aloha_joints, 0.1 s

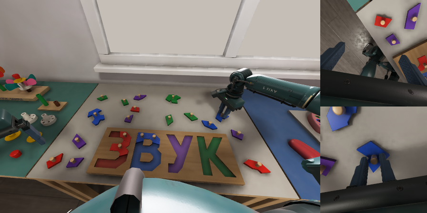R joints 71 65 -80 86 -98 82 -75, 476 -413 31, 0 -1 -100, 99 11 0, 24. L joints 97 83 -88 126 -84 97 -108, 337 347 169, 0 0 -100, 48 -88 0, 110. Torso joints 297. Base. Camera 110 -15 490, 71 -14 -69, -19 -98 0
[1.694, 1.449, -1.536, 2.192, -1.465, 1.696, -1.888, 1.00, 1.233, 1.129, -1.403, 1.505, -1.714, 1.429, -1.308, 0.22, 0.297, 0.000, 0.000, 0.000]

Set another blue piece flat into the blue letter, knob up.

[1.694, 1.449, -1.536, 2.192, -1.465, 1.696, -1.888, 1.00, 1.215, 1.121, -1.408, 1.493, -1.722, 1.405, -1.312, 0.22, 0.297, 0.000, 0.000, 0.000]
